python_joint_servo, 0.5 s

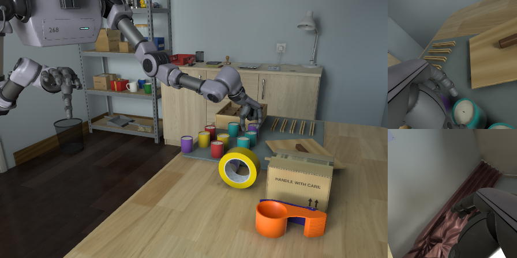R joints -17 9 140 146 36 -149, 475 -245 295, 80 -29 -53, 53 -7 84, 96, tips 15 -12 123, 26 105 124, 5 106 125, -16 106 122, -40 102 103. L joints 44 0 39 -36 -73 79, 654 369 85, 0 0 -100, -33 -95 0, 29, tips 15 -16 124, 23 -77 125, 5 -44 74, -11 -40 66, -27 -38 59. Torso joints 459. Base. Camera 1226 -632 496, -61 71 -35, 76 65 -2
right.servo_j([-0.299, 0.157, 2.449, 2.545, 0.626, -2.604])
right.gripper.move(0.096)
right.move_thumb(0.015, -0.012, 0.123)
right.move_index(0.026, 0.105, 0.124)
right.move_middle(0.005, 0.106, 0.125)
right.move_ring(-0.016, 0.106, 0.122)
right.move_little(-0.040, 0.102, 0.103)
left.servo_j([0.759, 0.003, 0.682, -0.635, -1.270, 1.377])
left.gripper.move(0.029)
left.move_thumb(0.015, -0.016, 0.124)
left.move_index(0.023, -0.077, 0.125)
left.move_middle(0.005, -0.044, 0.074)
left.move_ring(-0.011, -0.040, 0.066)
left.move_little(-0.027, -0.038, 0.059)
torso.move(0.459)
base.move(0.000, 0.000, 0.000)

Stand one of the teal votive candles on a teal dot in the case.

left.servo_j([0.775, 0.004, 0.583, -0.651, -1.202, 1.429])
left.gripper.move(0.036)
left.move_thumb(0.015, -0.012, 0.124)
left.move_index(0.023, -0.081, 0.125)
left.move_little(-0.027, -0.038, 0.058)
